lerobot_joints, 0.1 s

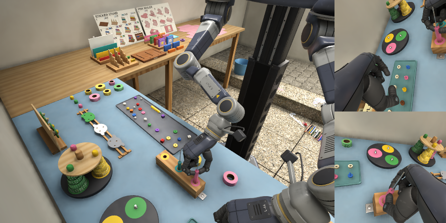R joints -18 58 -71 53 10 -75 111, 583 143 888, 22 26 -94, 86 -50 6, 2, tips 18 34 106, 18 57 108, 6 45 63, -10 43 56, -22 42 51. L joints 36 66 -46 38 74 -74 -62, 654 321 943, 1 -2 -100, -66 75 -2, 13, tips 17 -27 107, 17 -67 108, 6 -43 74, -10 -40 66, -22 -39 59. Torso joints 630. Base. Camera 907 356 1444, -53 -58 -62, -74 67 0
{"right_j1.pos": -17.7, "right_j2.pos": 58.5, "right_j3.pos": -70.6, "right_j4.pos": 52.7, "right_j5.pos": 9.6, "right_j6.pos": -74.9, "right_j7.pos": 111.1, "right_grip.pos": 2, "right_thumb_x.pos": 17.6, "right_thumb_y.pos": 33.9, "right_thumb_z.pos": 106.2, "right_index_x.pos": 18.5, "right_index_y.pos": 57.0, "right_index_z.pos": 107.6, "right_middle_x.pos": 6.4, "right_middle_y.pos": 44.6, "right_middle_z.pos": 62.6, "right_ring_x.pos": -10.1, "right_ring_y.pos": 43.1, "right_ring_z.pos": 55.7, "right_little_x.pos": -21.8, "right_little_y.pos": 41.6, "right_little_z.pos": 51.2, "left_j1.pos": 36.3, "left_j2.pos": 65.8, "left_j3.pos": -46.0, "left_j4.pos": 38.0, "left_j5.pos": 74.5, "left_j6.pos": -74.1, "left_j7.pos": -62.1, "left_grip.pos": 13, "left_thumb_x.pos": 17.0, "left_thumb_y.pos": -27.0, "left_thumb_z.pos": 106.6, "left_index_x.pos": 17.2, "left_index_y.pos": -66.7, "left_index_z.pos": 108.1, "left_middle_x.pos": 6.0, "left_middle_y.pos": -43.1, "left_middle_z.pos": 74.0, "left_ring_x.pos": -10.0, "left_ring_y.pos": -40.2, "left_ring_z.pos": 65.8, "left_little_x.pos": -21.7, "left_little_y.pos": -38.7, "left_little_z.pos": 59.1, "t1.pos": 630.2, "forward.pos": 0.0, "left.pos": 0.0, "turn_left.pos": 0.0}

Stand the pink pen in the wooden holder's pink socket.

{"right_j1.pos": -18.1, "right_j2.pos": 57.7, "right_j3.pos": -70.8, "right_j4.pos": 51.6, "right_j5.pos": 8.9, "right_j6.pos": -73.7, "right_j7.pos": 111.7, "right_grip.pos": 0, "right_thumb_x.pos": 18.2, "right_thumb_y.pos": 36.9, "right_thumb_z.pos": 104.5, "right_index_x.pos": 19.6, "right_index_y.pos": 51.2, "right_index_z.pos": 104.1, "right_middle_x.pos": 6.5, "right_middle_y.pos": 44.7, "right_middle_z.pos": 62.5, "right_ring_x.pos": -10.2, "right_ring_y.pos": 43.4, "right_ring_z.pos": 55.4, "right_little_x.pos": -21.3, "right_little_y.pos": 41.6, "right_little_z.pos": 51.2, "left_j1.pos": 36.3, "left_j2.pos": 65.8, "left_j3.pos": -46.0, "left_j4.pos": 38.0, "left_j5.pos": 74.5, "left_j6.pos": -74.1, "left_j7.pos": -62.1, "left_grip.pos": 14, "left_thumb_x.pos": 17.0, "left_thumb_y.pos": -27.0, "left_thumb_z.pos": 106.5, "left_index_x.pos": 17.2, "left_index_y.pos": -66.5, "left_index_z.pos": 108.1, "left_middle_x.pos": 5.7, "left_middle_y.pos": -43.3, "left_middle_z.pos": 73.6, "left_ring_x.pos": -10.2, "left_ring_y.pos": -40.1, "left_ring_z.pos": 65.0, "left_little_x.pos": -21.5, "left_little_y.pos": -38.7, "left_little_z.pos": 59.1, "t1.pos": 630.2, "forward.pos": 0.0, "left.pos": -0.1, "turn_left.pos": 0.0}
